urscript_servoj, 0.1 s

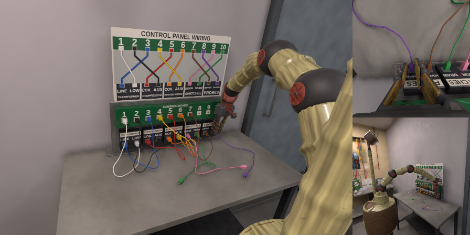R joints 15 44 23 56 8 45 -28, 818 -185 91, 21 4 -98, -14 99 1, 22. Torso joints 260. Base. Camera -116 371 612, 87 -28 -40, -27 -96 8
servoj([0.2639, 0.7729, 0.4050, 0.9716, 0.1322, 0.7920, -0.4912])
rq_move(213)
set_torso([0.260])
set_base([0.000, 0.000, 0.0000])

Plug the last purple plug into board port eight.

servoj([0.2650, 0.7645, 0.4087, 0.9794, 0.1329, 0.7886, -0.4931])
set_base([0.000, 0.000, 0.0003])
